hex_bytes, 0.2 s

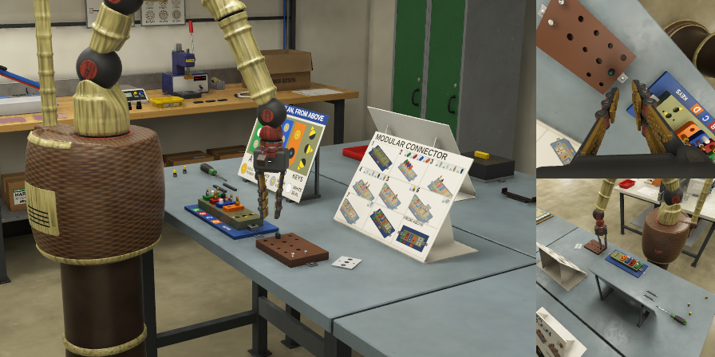R 8 635 2014, -1 100 1, -96 -1 27, 24. Base. Camera 725, 0 26 97, 100 0 0

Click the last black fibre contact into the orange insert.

8E27158448047FB8A2D11800800800
